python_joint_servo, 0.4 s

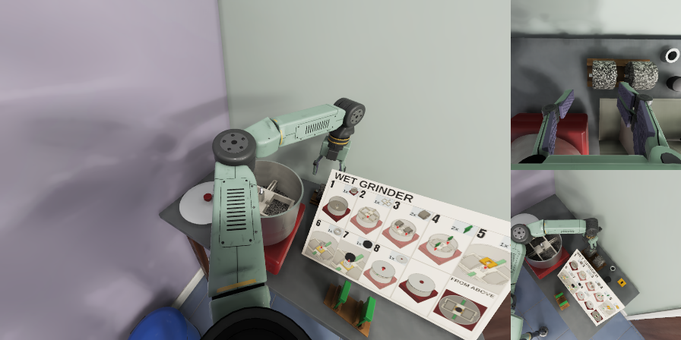R joints -14 107 88 79 75 92 -37, 753 -273 156, 4 -2 -100, -50 -87 0, 73. Torso joints 618. Base. Camera 242 0 579, 78 0 -62, 1 -100 0
arm.servo_j([-0.242, 1.867, 1.540, 1.386, 1.313, 1.614, -0.638])
arm.gripper.move(0.073)
torso.move(0.618)
base.move(0.000, 0.000, 0.000)

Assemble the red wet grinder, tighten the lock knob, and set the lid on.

arm.servo_j([-0.186, 1.811, 1.595, 1.357, 1.371, 1.546, -0.652])
